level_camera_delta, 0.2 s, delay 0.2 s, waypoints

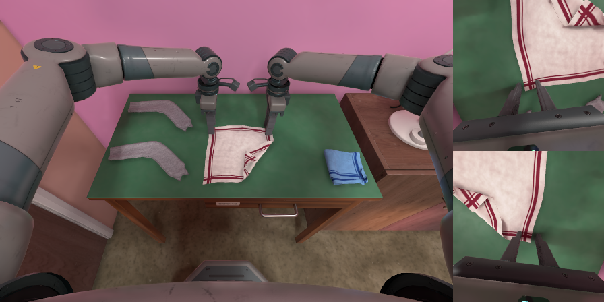R 160 592 528, -1 100 -5, 3 5 100, 38. L -57 592 534, 0 100 -5, -3 -5 -100, 38. Base. Head 0 54. Camera 710, 0 82 58, 100 0 0

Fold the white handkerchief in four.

R500505493500500500486 L499505493500500500485 B500500500
